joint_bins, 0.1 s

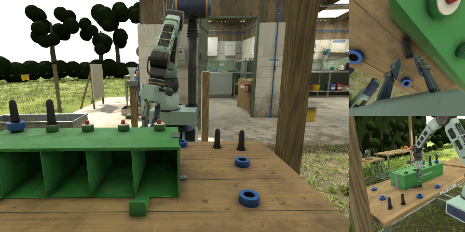R joints -30 23 -26 109 1 42 119, 522 19 99, 16 -15 -98, 90 -38 21, 46. Torso joints 249. Base. Camera 1346 255 350, -96 -16 -21, -16 99 -1

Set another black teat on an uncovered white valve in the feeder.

130 131 129 128 129 125 126 85 128 128 128 128
